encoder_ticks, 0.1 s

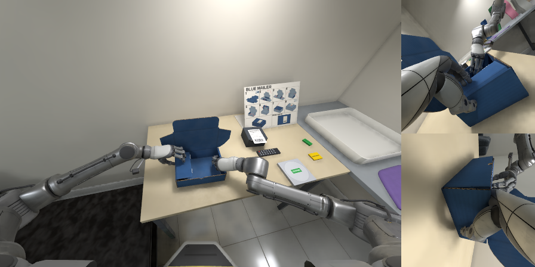R joints 21 49 -60 118 21 -25 -37, 550 -101 30, 74 15 -65, -18 98 3, 5, tips 16 36 134, 25 58 135, 7 58 136, -11 58 131. L joints 24 56 -43 118 99 -34 -50, 516 116 80, 13 -48 -87, -14 86 -50, 43, tips 14 -22 134, 25 -81 135, 6 -82 134, -12 -85 131. Torso joints 765. Base. Head 0 45. Camera 135 1 666, 71 0 -71, 0 -100 0
2291,2609,1364,3396,2288,1760,1623,5,16,36,134,25,58,135,7,58,136,-11,58,131,2326,2681,1563,3389,3178,1657,1475,43,14,-22,134,25,-81,135,6,-82,134,-12,-85,131,765,0,0,2048,2048,2560

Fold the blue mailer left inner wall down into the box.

2287,2608,1366,3393,2284,1770,1619,0,12,49,130,24,55,134,7,56,135,-11,54,129,2328,2680,1562,3389,3176,1657,1477,50,13,-17,134,25,-85,135,6,-84,135,-12,-85,131,765,0,0,2048,2048,2559
